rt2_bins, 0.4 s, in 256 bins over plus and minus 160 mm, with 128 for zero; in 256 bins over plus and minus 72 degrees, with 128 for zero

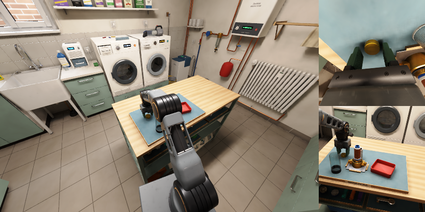R 614 43 53, 0 0 -100, 17 -99 0, 52. Camera 20 140 656, 72 -24 -66, -31 -95 0

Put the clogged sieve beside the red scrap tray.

0 125 122 200 128 128 117 114
